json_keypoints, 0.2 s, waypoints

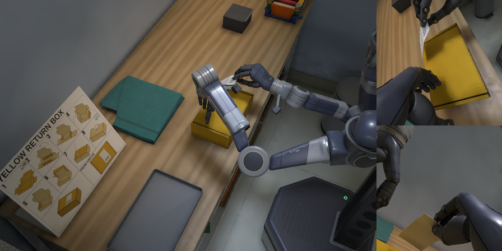R 539 -40 981, 88 -2 -47, 47 -2 88, 0, tips 16 42 124, 22 52 126, 4 52 125, -12 47 120, -28 49 109. L 572 139 944, -7 30 -95, -22 93 31, 70, tips 15 -4 124, 21 -89 125, 4 -89 125, -12 -90 122, -27 -90 109. Base. Camera 251 949 2008, 28 -54 -79, -90 -44 -1
{"right": {"points": [433.4, -37.1, 1037.3, 534.7, -39.8, 972.2, 544.1, -40.2, 989.9], "thumb": [15.7, 41.6, 123.5], "index": [21.8, 52.3, 125.5], "middle": [4.5, 51.7, 125.4], "ring": [-11.9, 47.3, 120.4], "little": [-27.5, 48.6, 109.1]}, "left": {"points": [580.7, 103.0, 1057.8, 562.3, 180.4, 957.4, 582.3, 97.1, 929.8], "thumb": [14.6, -4.3, 124.4], "index": [20.9, -89.3, 125.5], "middle": [3.9, -89.4, 125.2], "ring": [-12.4, -89.6, 121.8], "little": [-27.4, -90.4, 108.8]}, "base": [0.0, 0.0, 0.000]}

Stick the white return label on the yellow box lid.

{"right": {"points": [433.2, 6.8, 1028.7, 534.4, 4.9, 963.6, 543.8, 4.6, 981.2], "thumb": [17.2, 55.5, 118.3], "index": [20.4, 42.1, 121.4], "middle": [4.7, 45.8, 122.5]}, "left": {"points": [580.9, 102.7, 1057.9, 562.5, 180.1, 957.5, 582.4, 97.2, 929.9], "thumb": [14.7, -4.5, 124.4], "index": [20.9, -89.5, 125.5], "middle": [3.9, -89.1, 124.9], "ring": [-12.3, -89.6, 121.6], "little": [-28.0, -91.2, 108.9]}, "base": [0.0, -0.1, 0.000]}
